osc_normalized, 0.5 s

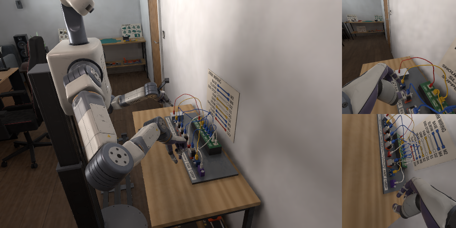R 395 -234 188, 16 -28 -95, 71 70 -9, 9, tips 15 30 124, 15 64 126, 7 44 75, -10 41 66, -21 39 59. L 473 247 227, 60 -1 -80, 0 -100 1, 11, tips 15 -28 124, 15 -65 125, 7 -43 74, -10 -40 66, -21 -39 59. Base. Camera 212 -1008 850, 18 86 -48, 97 -22 -4

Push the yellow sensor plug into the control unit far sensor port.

[0.000, 0.000, 0.000, 0.000, 0.000, 0.000, 0.83, 0.000, 0.000, 0.000, 0.000, 0.000, 0.000, 0.000, 0.000, 0.000, 0.000, 0.000, 0.000, 0.000, 0.000, 0.000, -0.265, 0.408, -0.398, 0.006, -0.167, -0.010, 0.77, 0.000, 0.000, 0.000, 0.000, 0.000, 0.000, 0.000, 0.000, 0.000, 0.000, 0.000, 0.000, 0.000, 0.000, 0.000, 0.000, 0.000, 0.000]
